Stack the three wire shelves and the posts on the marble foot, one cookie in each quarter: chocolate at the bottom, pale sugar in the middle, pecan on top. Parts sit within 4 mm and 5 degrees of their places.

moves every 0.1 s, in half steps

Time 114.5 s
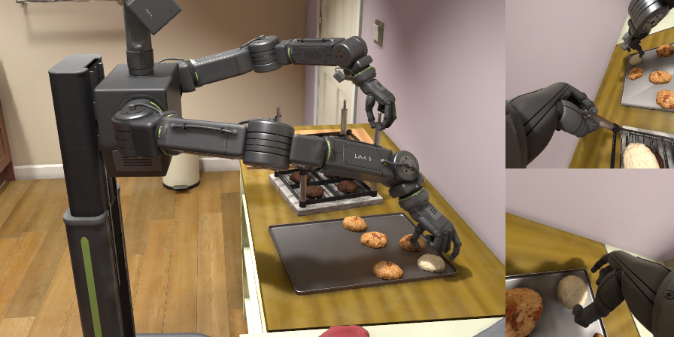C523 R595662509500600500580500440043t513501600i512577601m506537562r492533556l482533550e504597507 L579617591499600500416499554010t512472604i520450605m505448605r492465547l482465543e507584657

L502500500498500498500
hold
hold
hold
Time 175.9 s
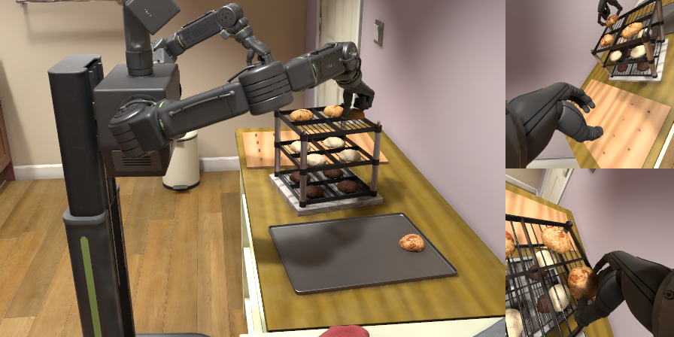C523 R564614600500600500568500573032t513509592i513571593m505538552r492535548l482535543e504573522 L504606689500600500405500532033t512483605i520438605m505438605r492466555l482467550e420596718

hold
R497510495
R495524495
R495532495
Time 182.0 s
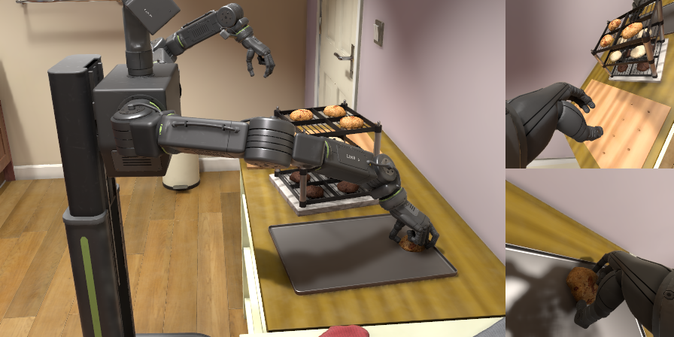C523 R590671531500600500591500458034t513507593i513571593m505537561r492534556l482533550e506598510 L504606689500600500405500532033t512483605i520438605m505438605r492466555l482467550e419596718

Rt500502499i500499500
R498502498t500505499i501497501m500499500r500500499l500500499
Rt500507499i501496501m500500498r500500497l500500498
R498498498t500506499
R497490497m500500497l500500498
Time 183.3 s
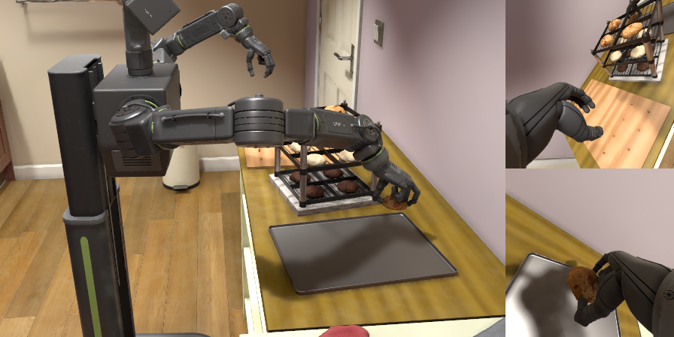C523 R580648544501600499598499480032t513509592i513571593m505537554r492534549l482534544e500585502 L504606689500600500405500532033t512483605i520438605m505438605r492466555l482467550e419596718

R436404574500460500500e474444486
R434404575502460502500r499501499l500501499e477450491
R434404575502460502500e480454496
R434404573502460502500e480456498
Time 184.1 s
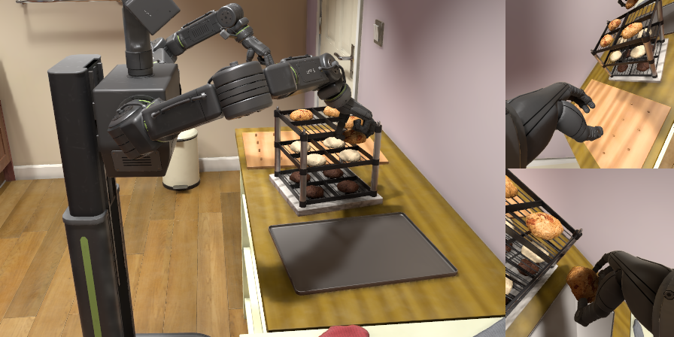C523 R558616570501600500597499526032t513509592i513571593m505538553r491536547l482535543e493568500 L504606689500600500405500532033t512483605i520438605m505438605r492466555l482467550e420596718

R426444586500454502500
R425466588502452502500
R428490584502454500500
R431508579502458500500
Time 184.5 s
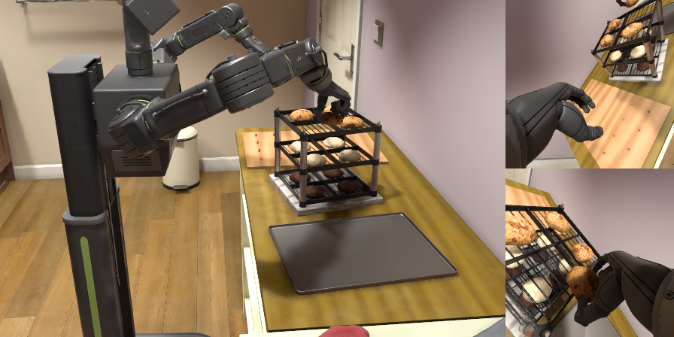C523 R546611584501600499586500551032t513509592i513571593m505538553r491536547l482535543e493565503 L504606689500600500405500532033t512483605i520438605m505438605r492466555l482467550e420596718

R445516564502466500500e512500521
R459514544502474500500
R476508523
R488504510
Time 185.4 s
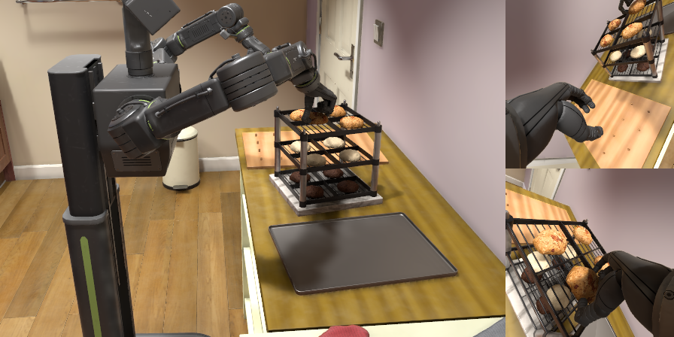C523 R540614592501600500578499562032t513509592i513571593m505538553r491536547l482535543e495566506 L504606689500600500405500532033t512483605i520438605m505438605r492466555l482467550e420596718

R497532493
R497530495
R498520498
hold
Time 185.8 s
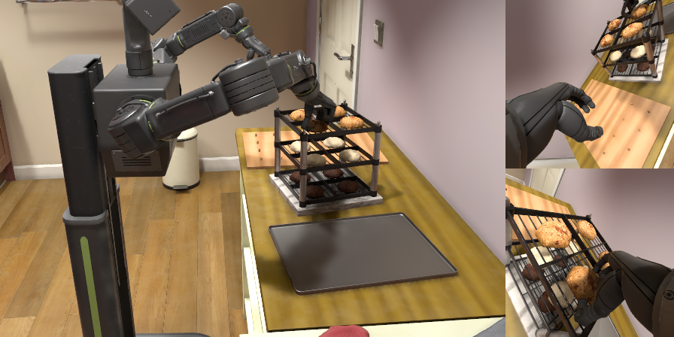C523 R540619592500600500578499562032t513509592i513571593m505538553r491536547l482535543e496568506 L504606689500600500405500532033t512483605i520438605m505438605r492466555l482467550e420596718

hold
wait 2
R498498498t500503500i500496499
R498496498t499500500i500500501
R498494498t500499501i500501502
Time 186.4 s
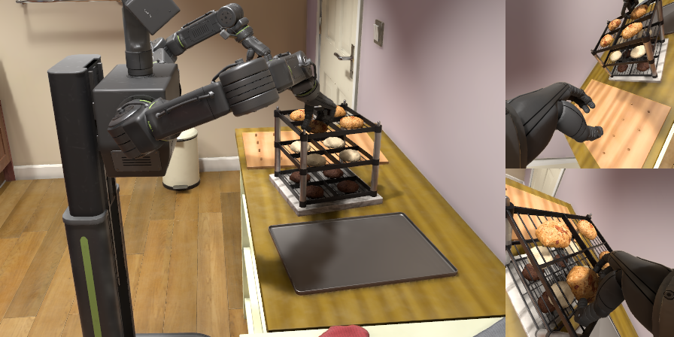C523 R540619592501600500578499562033t513509592i513571593m505538553r491536547l482535543e496568506 L504606689500600500405500532033t512483605i520438605m505438605r492466555l482467550e420596718

R497492497t500498502i500502503
R497490497t501497503i500502503
R497488497t500497504i500503504
R498478498t500495506i500504504m500499503r500500502l500500502
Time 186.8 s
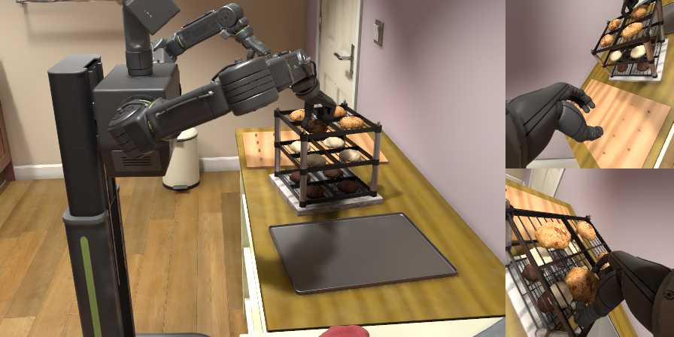C523 R540618592500600500578499562038t513506595i513574597m505538553r491536547l482535543e496568506 L504606689500600500405500532033t512483605i520438605m505438605r492466555l482467550e420596718

R497464495m500499506r500499503l500499502
R492442482500502500500m500499506r500498506l501498505
R482430461500504500500m500500505l500499503
R471442430500508500500m500500504r500500503e455482445
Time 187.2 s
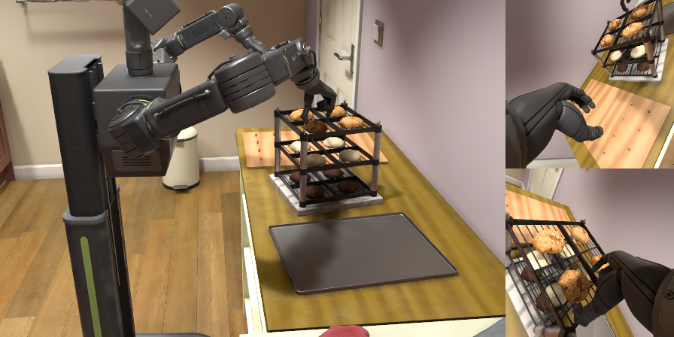C523 R539610589500600500579499562042t513502600i513577600m505536559r492534552l482533547e493565504 L504606689500600500405500532033t512483605i520438605m505438605r492466555l482467550e420596718

R461466401500510502500r500500502l500500501e442494421
R454488383500514502500r500500502l500500501
R452502377500514502500l500500501
R450508376500514502500l500500501
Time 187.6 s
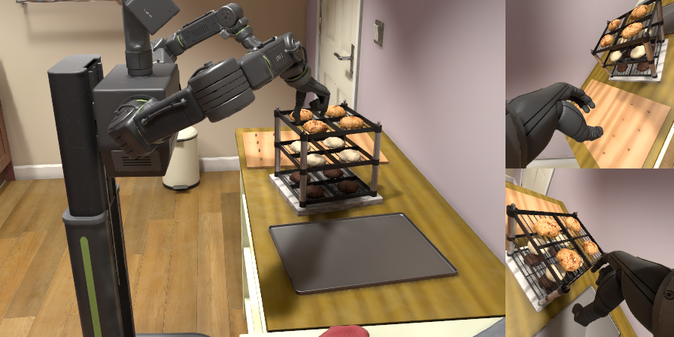C523 R532606572500600501583499556042t513502600i513577600m505536562r492534555l482533548e483566489 L504606689500600500405500532033t512483605i520438605m505438605r492466555l482467550e420596718

R449510378500514502500r500500501l500500501
R452510385498514502500e416544418
R454508393498512502500l501500501e419544431
R464506414498510502500e434538448
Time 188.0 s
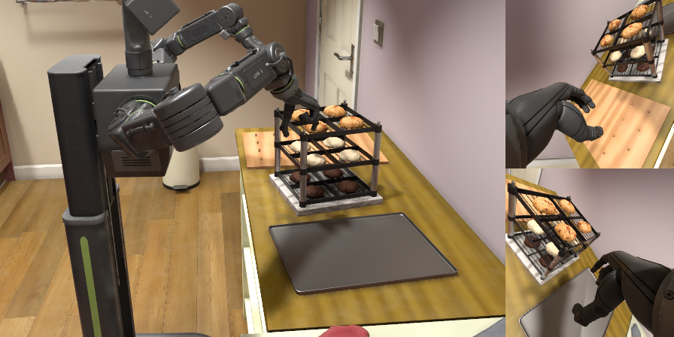C523 R524607552500600500587500549042t513502600i513577600m505536562r492534555l482533549e469574474 L504606689500600500405500532033t512483605i520438605m505438605r492466555l482467550e420596718

R475504439500508502500
R485504466l500500501
R493502484
hold
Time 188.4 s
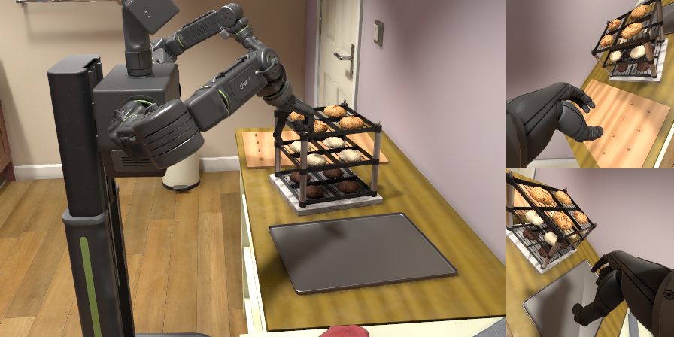C523 R521608544500600501589500546042t513502600i513577600m505536562r492534556l482533550e462578470 L504605688500600500405500532033t512483605i520438605m505438605r492466555l482467550e420596718

hold
hold
hold
hold
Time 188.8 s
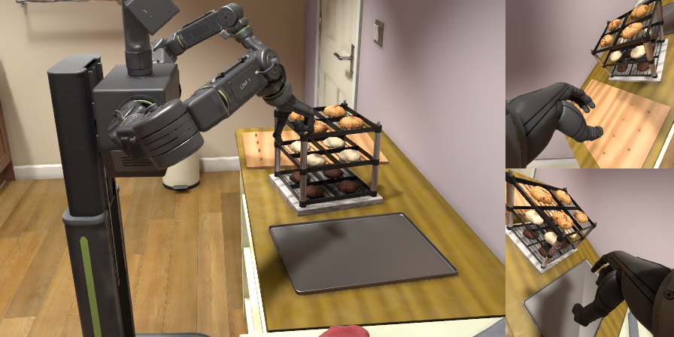C523 R521608544499600500589500546042t513502600i513577600m505536562r492534556l482533550e462578470 L504606689500600500405500532033t512483605i520438605m505438605r492466555l482467550e420596718

hold
hold
hold
hold
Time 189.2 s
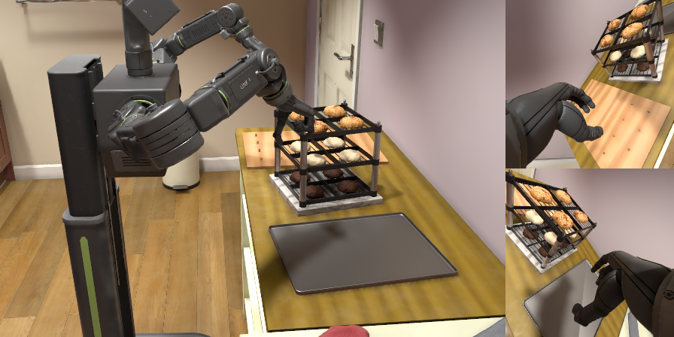C523 R521608544499600500589501546042t513502600i513577600m505536562r492534556l482533550e462578470 L504606689500600500405500532033t512483605i520438605m505438605r492466555l482467550e420596718

done
